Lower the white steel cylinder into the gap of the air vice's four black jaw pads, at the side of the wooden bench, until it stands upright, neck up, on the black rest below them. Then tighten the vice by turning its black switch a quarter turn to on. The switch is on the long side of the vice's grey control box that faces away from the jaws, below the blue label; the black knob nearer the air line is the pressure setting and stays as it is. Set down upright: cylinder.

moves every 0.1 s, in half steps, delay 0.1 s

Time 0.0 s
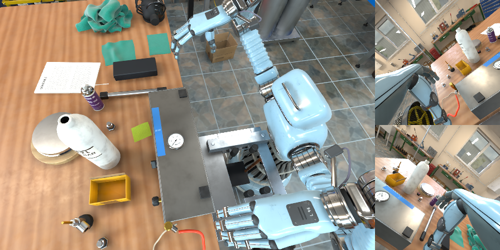C563 R512621385500600500402500481108t516523626i525655627m507655627r489656622l472656603e566630441 L540617255500600500598500519108t516477626i525345627m506345627r489344622l472344603e609633235

hold
Lt500501500i500499500
Lt500504499i500495497m500497498r500498499
Lt500508497i500490493m500492495r500494497l500497497
Lt500512494i500487492m500487493r500489494l500493493
Lt500510493i500490493m500488492r500488492l500491490
Lr500490493l500492491
Lr500495496l500494494
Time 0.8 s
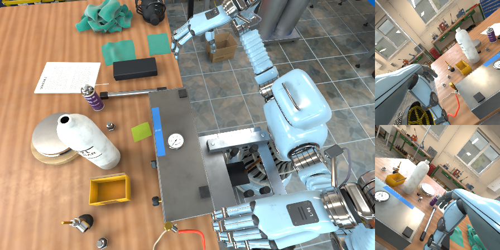C563 R512621385500600500402500481108t516523626i525655627m507655627r489656622l472656603e566630441 L540617255500600500598500519108t516489621i525332619m507333621r489334617l472339598e609633235

L502500500l499495495
hold
Ri499500500m500498500
Ri497500500m499478502r500488503l500497502 L500498500l500499499
R502498500i494500500m498444491r499453501l502470515
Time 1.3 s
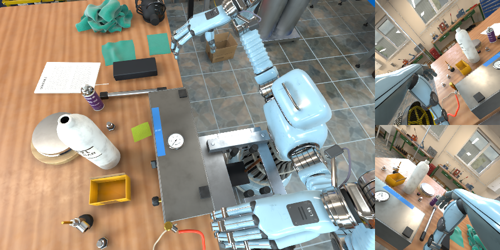C563 R512621385500600500402500481108t516523626i525655627m507655627r489656622l472656603e566630441 L540617255500600500598500519108t516490619i525330618m507330618r488329613l472334593e609633235

Ri493500500m500427472r500421478l507428508
Ri494500500m502439455r501423450l509412473
Rr501454452l505438449
Rm501489481r502485470l502475456
Rt500499500m500497494r501498492
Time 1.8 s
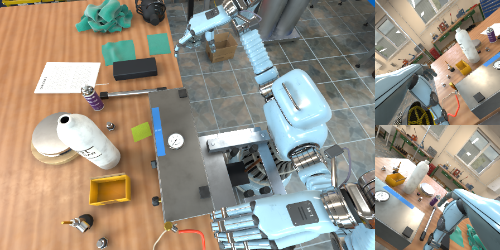C563 R512620385500600500402500481075t516522626i516655627m507572588r489565582l479563587e566630441 L540617255500600500598500519108t516490619i525330618m507330618r488329613l472333591e609633235

Rr501499497
Rt500500499r500500498l502500497
Rt500501500
Rt500501500l501500497
Rl501500497
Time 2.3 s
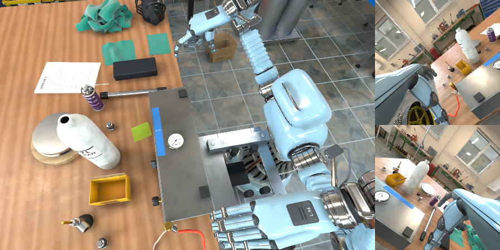C563 R512620385500600500402500481074t516522626i516655627m507569582r490563572l479560566e566630441 L540617255500600500598500519108t516490619i525330618m507330618r488329613l472333591e609633235

hold
Rl501500498
R497500495501498502500t500508500i500491500 L493502502504500501500
R485498484508494508500t500510502i500488500 L473504508511498505500e486510497
R472498470517492515500t500511500i500488500 L452508511520496509500
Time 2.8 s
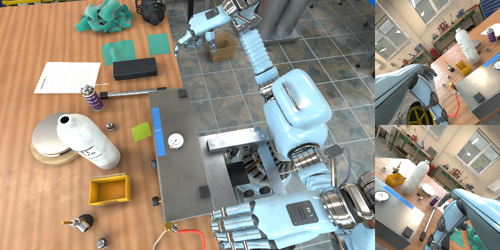C563 R512620385499600500402499481071t516524627i516654627m507569582r490563571l479560564e566630441 L540617256500600501598500519108t516490619i525330618m507330618r488329613l472333591e609633235

R465498460522488520500t500510500i500488500 L436514515528494511500
R462498455523486522500t500512500i500489500 L431514520532492512500
R462498455525486525500t500508500i500495500 L427512521533492515500
R461498457525486525500t500506499i500497500e473504475 L425514520533494516500
R461498457523486524500t500505498 L427514521533494515500
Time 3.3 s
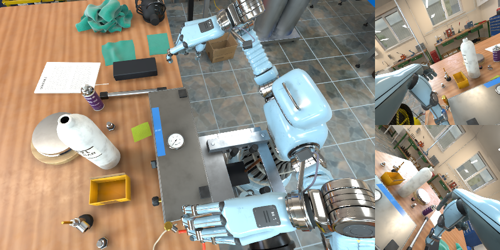C563 R501620375480596520406487468046t516539629i516635627m507569582r490563571l479560564e561628435 L522620261489596526597504525108t516490619i525330618m507330617r488329613l472333591e604637234

R459500457523486524500t500500499 L427514521533494515500
R461500457525486523500t500503501i500493501m500499498r500500498l501500498 L426514523533492515500e491512496
R462500455525486523500t500501500i500499500m500500499r500500501l501500499 L427516521533492515500
R459500457523486524500r500500501 L427516521533492516500
R459502459523486524500 L424518522533492516500
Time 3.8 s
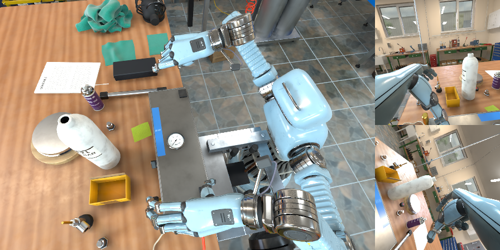C563 R489619364457582537415477452039t516544628i516630628m507569581r491563570l479560563e555628428 L501624268476581553594507532108t516490619i525330618m507330617r488329613l472333591e599641233

R461500459523486524500 L426518523533494515500
R461500459523484524500 L428516523533494515500
R459502459525484523500 L426516523533492515500
R459502459525486523500m500499500 L424518524533492515500
R460502461523486524500 L426518525533492515500e464516512
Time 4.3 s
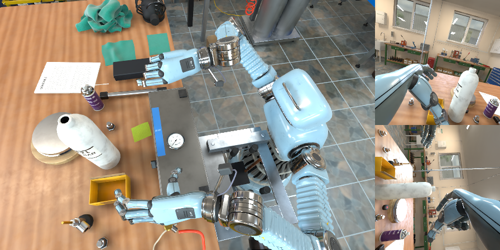C563 R476618352435560547429473435040t516545628i516633627m507570581r491563572l479560563e549631422 L479628275463557573591507540108t516490619i525330618m507330617r488329613l472333591e591646234

R460502461523484524500 L426518525533492515500e459514517
R458502463525486525500 L426516525533492515500e454518519
R458500461525486525500 L421520526532492514500e444524525
R458502461523484522500 L417522529528492513500e437522536
R458502463523484522500e485512484 L411528533520494509500
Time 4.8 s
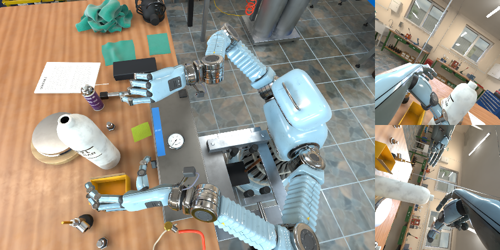C563 R464617341418532548444477420040t516545628i516633627m507569582r491563572l479560563e544634417 L458632282452527584587505548108t516490619i525330618m507330617r488329613l472333591e578651239

R455502464523486524500e486510482 L409532535511496505500
R458498463523486524500 L413530534
R457502465525486525500 L422528530
R455504464525484525500 L438522524
R455500464523484522500 L466510512
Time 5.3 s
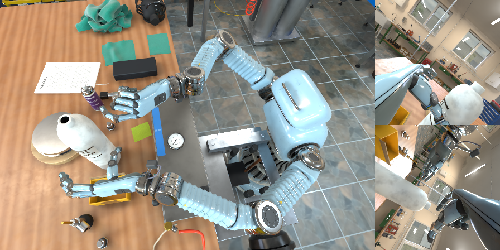C563 R451617330408502540460486409040t516545628i516633627m507569582r491563572l479560563e540637411 L434640292450517585586503550108t516490619i525330618m507330617r488329613l472333591e560657256

R459500465523486522500
R465500468521488522500
R470500478516490516500
R484498490
R498498500501498502500
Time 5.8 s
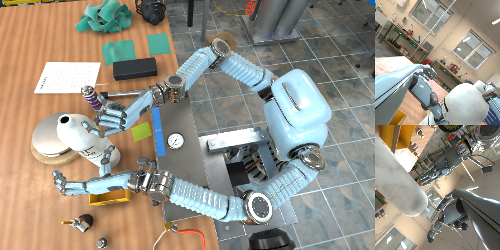C563 R440616320406477526473500404040t516545628i516633627m507569582r491563572l479560563e536640403 L430641293449517584586503551108t516490619i525330618m507330617r488329613l472333591e556658260

L502498500
R501498502
hold
hold
R502496500 L502498500
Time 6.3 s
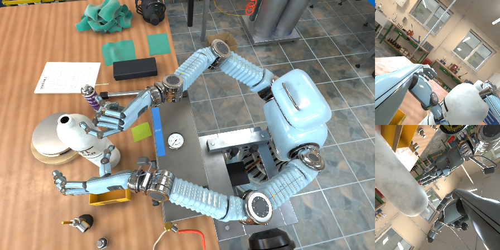C563 R439616320406476525474500404040t516545628i516633627m507569582r491563572l479560563e536641403 L429641293449517584586504551108t516490619i525330618m507330617r488329613l472333591e556658260

hold
hold
R486504488t500502500i500497500 L496502517t500498501i500502502m500502502r500502502l500502503
R469508474t500505500i500495500 L489506534t500495503i500505504m500505504r500505504l500504505
R457514467i500495500 L482512549
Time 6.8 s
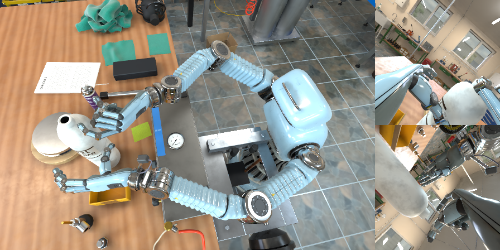C563 R437616318406476525474500404038t516545628i516631627m507569582r491563572l479560563e535641401 L429642296449517584586504551108t516489620i525331619m507331618r489330614l472334592e556658261

R455514466t500505500i500496500 L478514556t500496503i500505504m500505504r500505503l500504504
R458508479t499501500m500500499r500500499 L480512557t500500499i499500500m499500500r500505503l500503503
R460500496t499502500i500497500m500499496r500500497l501501497 L484510549t500497501i500504502m500502501l500502502
R468494506i500498500m500500499r500500499l501500500 L487508542t500499500i500501500m500501500
R475492508t500503500i500497500m500499497r500500498l501500498 L491506535t500495502i500505502m500504501
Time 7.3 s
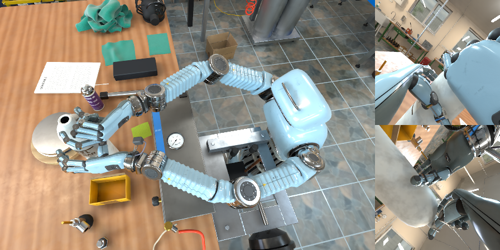C563 R425619313406476526474500404031t516550628i516626627m507569581r491563570l479561561e533643386 L423645310449517584586504551108t516485622i525337622m506336622r489338619l472339598e550659272

R486494505t500501500i500501500m500500501r500500502l500500502 L495502519t500491504i500508504m500505502
Rt500501500 L499500506t500488504i500511504m500506502
R500498502 Lt500504499i500498500m500498500
Rm501499501 Lt500507497m500498500
Rt499505500i500495500l501500500 Lt500507499i500507501m500503503r500505503l500506506
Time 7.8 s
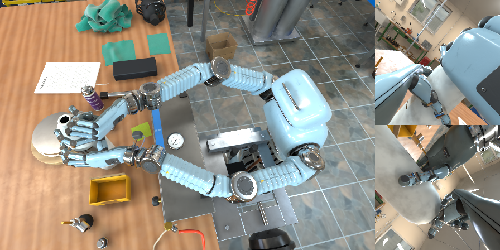C563 R423618313406476525474500403030t517551628i516626627m507569581r491563572l479561563e534642382 L422646313449517584586504551108t516478625i525343626m506340624r489338619l472339598e548660276

R500500502 L500498500t500498502i500505503m500504503
Rt499505500i500495500 Lm500505503r500505503
Rt499504499i500495500 Lt500496501i500506500m500505501r500505501l501502502
Ri500495500 Li500505500m500505501r500505500l501501501
Rt499504499i500495500 Lm500505500r500505500l500501501
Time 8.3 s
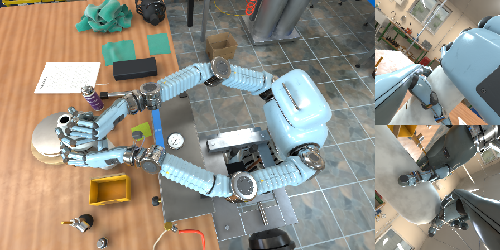C563 R423618313406476525474500403022t517555628i516619627m507569581r491563572l479561563e534642382 L422646313449517584586504551108t516479626i524351628m506345627r489345622l472345604e548660276

Rt499505499i500495500 Li500505500m500506500r500505500l500503502
Rt499505499i500495500 Lt500499500i500505500m500505500r500505500l500503502
Rt499505499i500495500 Lt500498500m500506501r500505500l500505501
Rt499500500i500495500 Lt500495500i500499500m500506500r500505500l500505500
Rt499507500i501491499m500499499r500500498l501500498 Lr500505500l500504500
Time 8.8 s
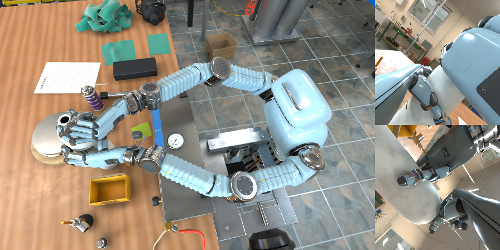C563 R423618313406476525474500403012t518562627i516613627m507569581r491563572l479561563e534642382 L422646313449517584586504551105t516475627i525355627m506354627r489353622l473351607e548660276

Rt499515498i503481496m500499496r500499496l501500496 Lt500496500m500499500r500500501l500504499
Rt500524496i504473493 Lt499497502m500499500r500499500l500504500
Rt500521496m500499496r499500496l501500496 Lt499497501l500504500
Rt501525494i505469491m500499496r499500496l501500497 Lt500493500l500505500
Rl501500497 Ll500504500
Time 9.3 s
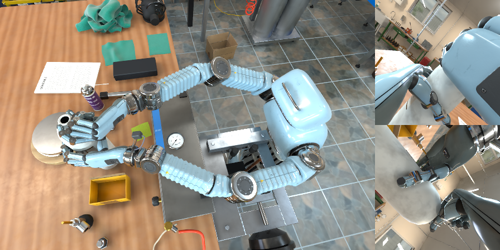C563 R423618313406476525474500404007t517566627i515610627m507569580r491562567l480561558e534642382 L422646313449517584586504551100t516470628i525354627m506354627r489353622l473358607e548660276

Rm501499496r500500496l500500497 Lt501493501i500503501m500502500r500501501l500498500
R500500500i504469491m501499496r500500496l500500497 Lt501485504i500511502m500506501r500504501
Lt501477504i499517503m500510501r500505502l500497500
Rr500500497l501501497 Lt501475503i499519503m500511501r500505501l500501500
Lm500511501r500506501
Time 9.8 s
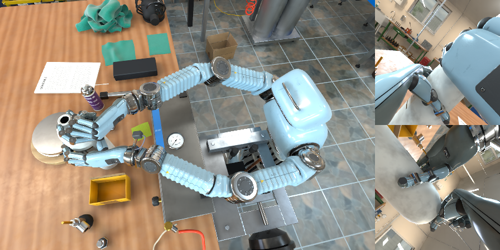C563 R423618314406476525474501404007t517567627i515611628m507569579r491562562l479561554e534642381 L423646314449517584586504551095t516465629i525354627m506354627r489352622l473357606e548660276

Rr499501498l500501497 Li499519503
Ll500499500
hold
R500498500r500502499
R500496500 L499496498
R500492500 L500492498502500500500e500488502
R502488500r499502499 L500488498
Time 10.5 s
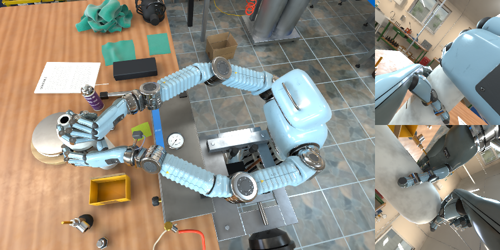C563 R422618314406476525474501404007t517567627i515611628m507569579r491564559l478562551e534642381 L422646314449517585586504551095t515466629i524354627m506354627r488352622l472357607e548660276

R504486501 L502482499
R506482501 L506478500501498502500
R510478502 L511472499
R514472501 L515468500501500504500
R519468505 L520462501
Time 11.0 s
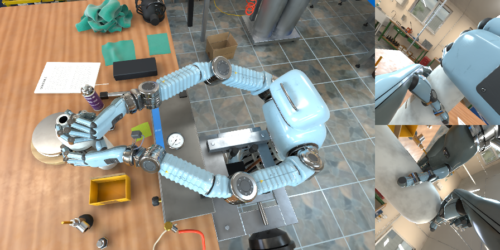C563 R421618314406477525474501404007t518567627i515611627m507569579r490565558l478562551e535640381 L422646314449516584586503551095t513465629i524354627m505354627r488352622l472357607e549659275

R530464505 L528456505
R539462508 L539456510
R547464510 L549452510
R552464513 L555458512
hold
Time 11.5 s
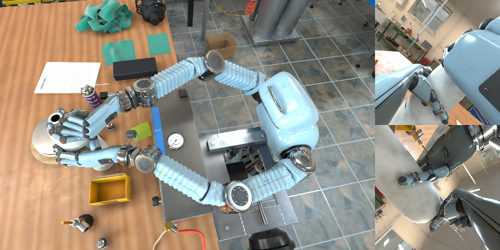C563 R419613313406477525474501404006t518567627i515611627m507569578r490565558l478562551e538634386 L419641312448515584586504552095t513465629i524354627m505353627r488352622l472357607e552655270

L550484515t505479502l500501501
Rm500499496
hold
L520522526r500507502
R502534507m501499496 L508524518
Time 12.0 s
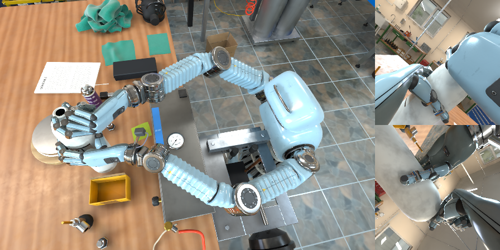C563 R427607313407474525474500403006t519568627i515611628m507568576r490565558l478562551e539632387 L426635312448514584585507552093t515464629i524354627m506354627r488352622l472357607e554653268

R495534505 L500524508
R492528500 L498520501
R499518496 L504510499t502479501i501517503m501510501r501505501
R515504500 L518494502
R536486505 L537476507
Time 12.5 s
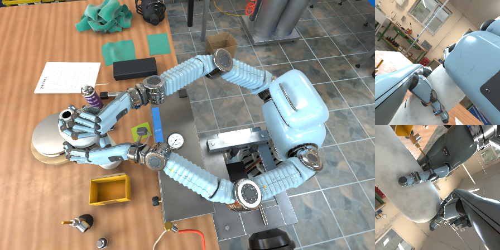C563 R426613315406477525474501404005t519568627i515611628m507568576r490565558l478562551e537636387 L426641314449515584586503551094t513464629i523354627m505354627r488352622l473358607e551657270

R557476512 L558468516
R570472517 L571464520
R576470519 L575462521
R572472516 L573466520
R568484507 L567476521
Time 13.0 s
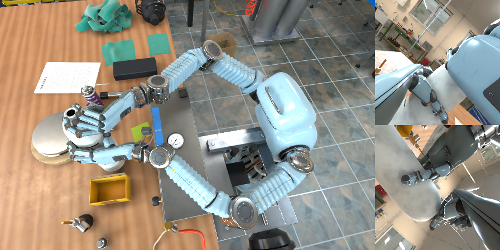C563 R429612318407477528472499404005t520569627i515612628m507568576r490565558l478562551e539634400 L430639314447514584585504553095t512465629i524355628m505354627r488352622l473357607e556656260

R561500488 L555496526e484510521
R540512481m500499496 L534510529
R505518487 L506514526
R473520500 L477516509
L465522493
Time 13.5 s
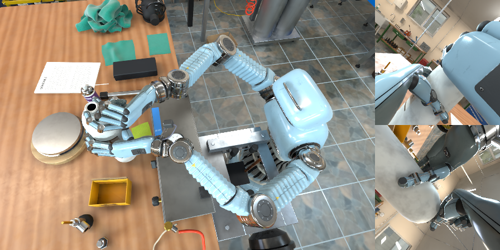C563 R443608319407474525474500404005t517568627i515612628m506567575r490565558l478562551e539634402 L443635319449514585586506550094t514465629i523354627m505354627r488353623l473358607e558657259

L478514488
R507484496 L505482495
L528468503
R546464514 L545462511
R552462513 L550460515
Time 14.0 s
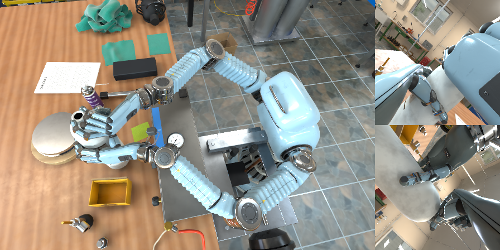C563 R432616316406478525474502403005t518568627i515612628m506567574r490565558l478562551e538635401 L433643315449515584586503551094t511464629i524354627m506353627r489352622l473357607e557657259

R550466513 L549464516
hold
hold
R513506489t499522495m501499496 L518506517
R489514493501500496500 L499514514504504493500
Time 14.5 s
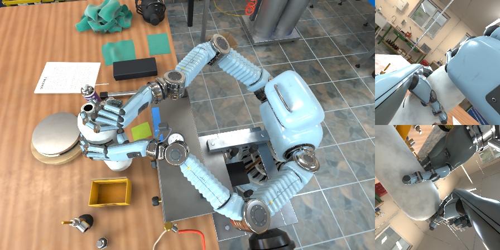C563 R443609318407474525474500403005t519568627i515612628m507567574r490565558l478562551e540634405 L442636316448514584585507552094t512464629i524354627m506353627r489352622l472356607e559656257

R476520496501500494500 L483518502
R477528492503500495500e497502487 L483522494503498495500
R499528498505500497500t498514494i503485496m500500496e500498500 L507496498504498501500
R529500501504500501500t498515491 L531478500503498503500
R538494503504500501500t496494501i499503505m500502509r500498514l502499512 L539478501
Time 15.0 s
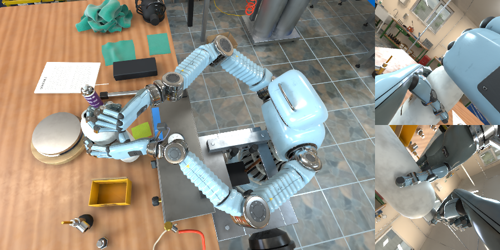C563 R440613318406476525474503404000t520580625i519591623m507567572r490565558l478562551e539634402 L440641319449513585586500551094t513464629i523353627m506353627r489353622l473358607e557658259

R530494505t497494502i499503504 L532478504501500502500
Rt497493503
R504500501t497496501 L504494501
Rr500500501 L496496499
R494504499
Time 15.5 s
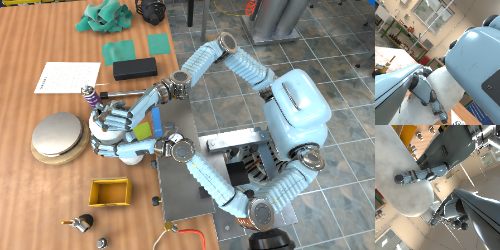C563 R445612318406475524474505404000t519576626i518595628m507566578r490563572l479561563e540632403 L445640319449511585586501551094t512464629i523353627m505353627r488352622l472357607e558660257

L500494500
Rt498497501i501498500
R506496500m500504503 L504494501
Rt498495502r500500499l501500499
R506494501t498493502i500499500r500499500l501500500 Lt502480501l500501500
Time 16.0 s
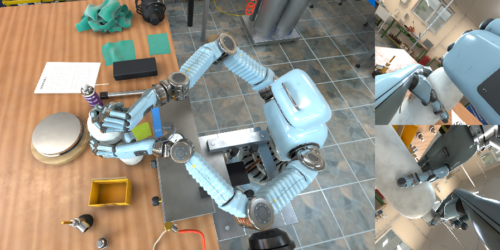C563 R444612318406476524474505404000t519576626i519594628m507567580r490564572l479561563e540633403 L444640319449512585586500551094t514463629i523353627m506353627r489352622l472357607e558660257

Rt499498500m499502502
hold
R504496501
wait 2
Rt499500500
Rt499498501i501497499m499501499r500500499l500500499
Rt498498500m499500497r500500497l500500497
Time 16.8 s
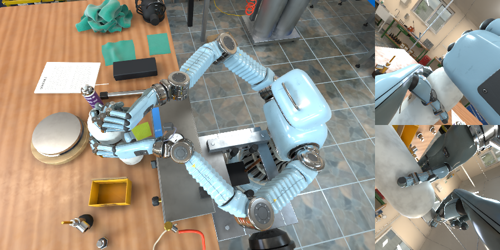C563 R444612318406476524474505404000t518573626i519594628m506569582r490563572l480561563e540633403 L445640319449512585586500551095t513464629i523353627m506353627r489352622l472357606e557660257

Ri501497499m499500496r500500496l501500496
Rt499499500m500500496r500500496
Rt499500501i500502501m500501503r500500502l501500502
Rt499503499
R504496501t499502499
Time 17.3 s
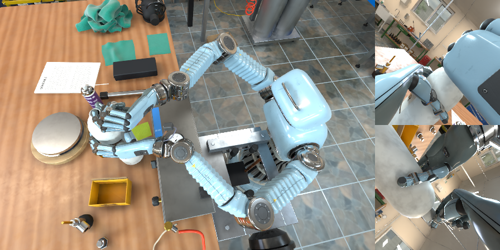C563 R444612318406476524474505404000t517571627i520592627m505570579r491563568l480561560e540633403 L445640319449512585586500551095t513464629i523353627m506353627r489352622l472357606e557660257

Rt499502499
L501494502
Lt501479502r500505501l501502501
Rt499500500i500499499
Rt499498501i500497499m500499499r500500499l501500499
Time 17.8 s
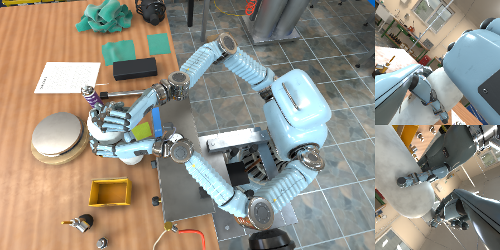C563 R444612318406476524474505404000t517573627i520594628m505570582r491563571l479561562e540633403 L444640319449512585586500551094t513463629i523353627m506353627r489352622l473357606e557660258

Rm500500497r500500497l501500497
Rm500500496r500500496
Rt499500501r500500496l501500497
R506494501t499501500l500500498 L504502501t502486501i501514503m501508501r500504501
R514484503t499495501i499509501r500500499l500500499 L506502500t501495500i500505501m500503500r500501500l500501500
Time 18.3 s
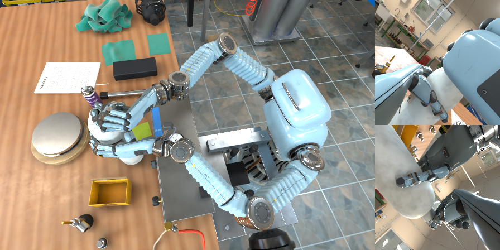C563 R444612318406476524474505404000t516572628i520592627m505570579r491563568l480561559e540633403 L444640319449512585586500551092t512462629i523353627m506353627r488353622l473357607e557659258

R521472505t499481501i499528502m499500501r500500503l500500502 L507502498t500501500i500499500m500499500r500499500l500499500
R525470506500496494500t500474500i498539500m499501502 L507502498t500502498i500497500m500497500r500497500l500498501
R526476511498490485500t500479499i498532499m500501502 L509504498t500503499i500495500m500495500r500496500l500494500
R523482514497488479500t500488498m501500502r499501502l501500502e530468514 L509510498t502515497i501483495m501484496r500489496l499480488
R517492515496488476500t500495499l501500502e522478512 L505514497t504527490i501476488m501478490r500481492l499478482
